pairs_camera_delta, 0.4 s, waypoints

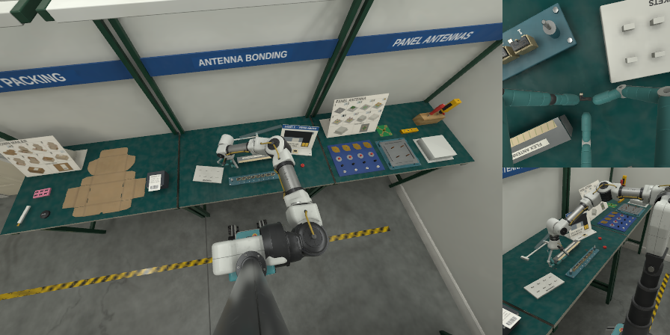R -157 -14 1259, -3 47 88, -69 -64 32, 25, tips 0 -19 168, 16 9 168, -17 10 168. Base. Camera 1160, 0 -41 -91

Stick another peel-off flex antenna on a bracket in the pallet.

position x=+1 y=-12 z=-25 rotation rx=-0.1 ry=+0.1 rz=+0.0 grip=-1 thumb thumb_x=+0 thumb_y=+0 thumb_z=+0 index index_x=+0 index_y=+0 index_z=+0 middle middle_x=+1 middle_y=+0 middle_z=-1 | base forward=+0 left=+0 turn_left=+0.0
